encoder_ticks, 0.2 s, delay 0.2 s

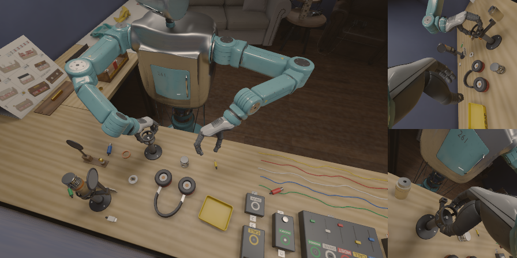R joints 98 10 -97 69 129 -89 -100, 438 -13 150, 0 0 -100, -92 39 0, 50, tips 15 12 124, 21 77 125, 4 77 125. L joints 100 80 -88 123 90 -42 -25, 487 268 232, 39 2 -92, -44 88 -17, 42, tips 15 -18 125, 21 -75 126, 4 -76 125. Torso joints 284. Base. Camera 834 302 823, -58 -15 -80, -26 97 0
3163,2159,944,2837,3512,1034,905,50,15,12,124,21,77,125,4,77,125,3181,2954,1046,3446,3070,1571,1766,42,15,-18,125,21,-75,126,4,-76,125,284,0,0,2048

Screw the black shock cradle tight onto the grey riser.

3229,2349,869,3141,3432,1467,1481,35,18,32,121,21,64,123,5,69,123,3185,2955,1049,3447,3073,1566,1766,42,15,-18,125,21,-75,126,5,-76,125,282,0,0,2048
